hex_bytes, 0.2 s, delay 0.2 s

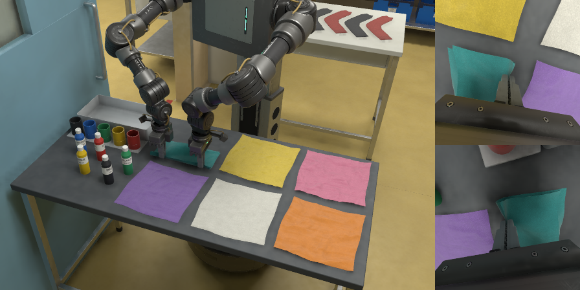R -200 1120 1408, 0 100 -1, 34 1 94, 2. L -48 1121 1353, 0 100 0, -34 0 -94, 2. Base. Camera 1142, 1 61 80, 100 -1 0

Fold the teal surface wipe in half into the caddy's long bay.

7FE8976FB800800800FFF80175B6F6800800800FFF800800800
